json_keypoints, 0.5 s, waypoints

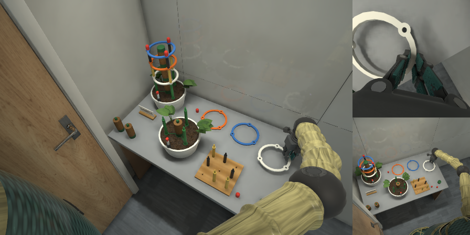R 911 -489 46, 0 0 -100, 54 -84 0, 16. Base. Camera 206 -347 1051, 52 38 -77, 49 -87 -10
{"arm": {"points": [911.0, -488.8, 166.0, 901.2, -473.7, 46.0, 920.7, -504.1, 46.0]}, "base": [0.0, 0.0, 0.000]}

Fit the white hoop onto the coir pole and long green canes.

{"arm": {"points": [897.6, -443.1, 271.0, 892.5, -434.4, 151.0, 902.9, -451.5, 151.0]}}
